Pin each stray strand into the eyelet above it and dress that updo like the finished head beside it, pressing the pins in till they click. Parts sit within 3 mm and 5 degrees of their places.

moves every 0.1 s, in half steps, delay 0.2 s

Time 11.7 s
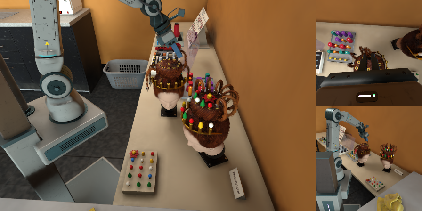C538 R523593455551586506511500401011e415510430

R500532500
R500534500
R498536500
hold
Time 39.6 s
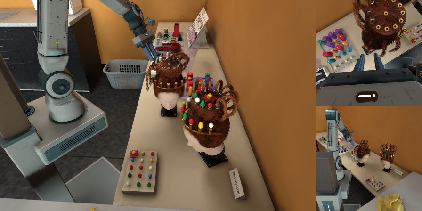C538 R494610484542586472444500417028e419512442

R518586501500556500500
R516570489500538500500
R508542486502520500500
R503518493
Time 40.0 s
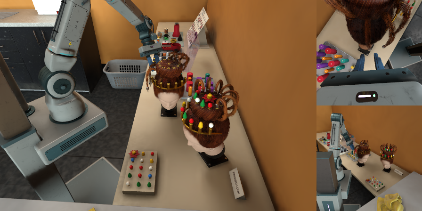C538 R497628486525586456413500451028e436523458

hold
hold
hold
R504506489
R509514480
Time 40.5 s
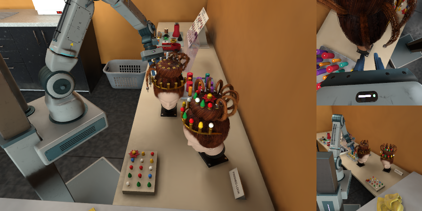C538 R497631485523587456410501455028e439525460

R512518478
R511516480
R506510487
hold
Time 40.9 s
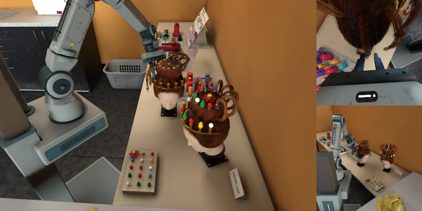C538 R499634482523587456411501455028e440526460

hold
R500500500500500500472
hold
hold
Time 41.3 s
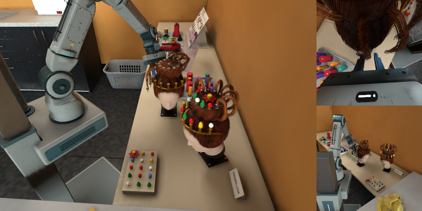C538 R500635480523587456411501455028e441526460

hold
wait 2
R500476502
R498446502
R498414502
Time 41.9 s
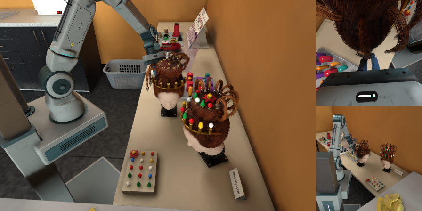C538 R500635480523587456411501455011e441526460

R498398500498498500500
R498408500498484500500
R500430498500468500500
R501444496500448500500
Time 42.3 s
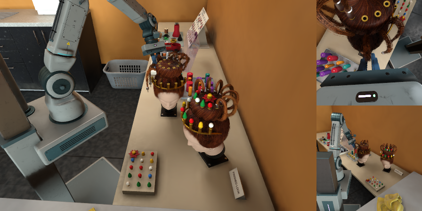C538 R499616480524587456412501453011e432519452

R501450496500432500500
R501452496500426500500
R501452494500426498500
R504452489500426500500
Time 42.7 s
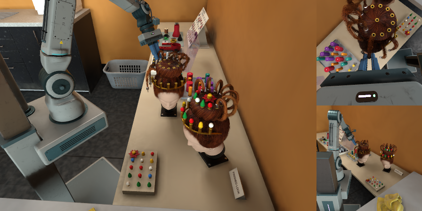C538 R499606480537587467433501426011e423514445

R504456487500426500500
R505464485500428500500
R507472483500432500500
R509480480500438500500
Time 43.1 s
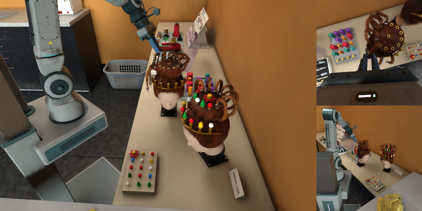C538 R500595477550586494488501401011e406509430

R511488480500442500500
R510494478498442500500
R512498474498442500500
R513502471500444500500
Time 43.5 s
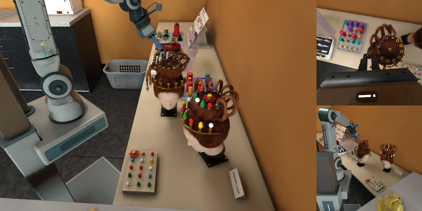C538 R501591474549586514527501404011e402508427

R519502466500448498500
R527504455500458498500
R532506448500472500500
R534508448500486500500
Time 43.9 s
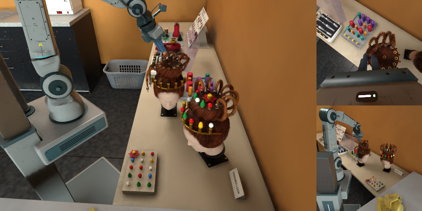C538 R504591467539586532563500422011e404509426

R527508459
R512504478
R500500500
R488500524
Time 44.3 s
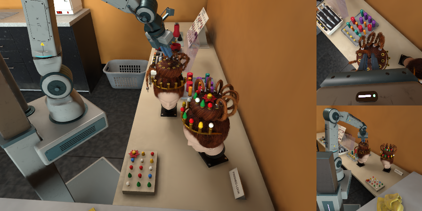C538 R511593457535586537573500431011e410509427

R479500542
R474500551
R477500545
R490500524
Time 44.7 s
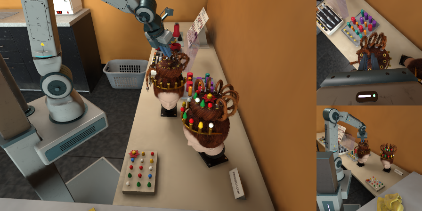C538 R509593461535586537572500431011e409509427

R497500507
hold
hold
R500508500
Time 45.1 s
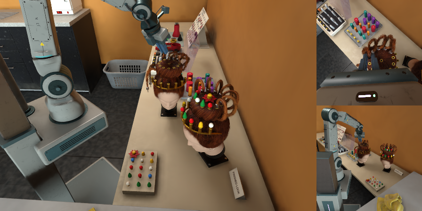C538 R506593467535586537573500431011e407509427

R500516500
R500526500
R500532500
R502534498
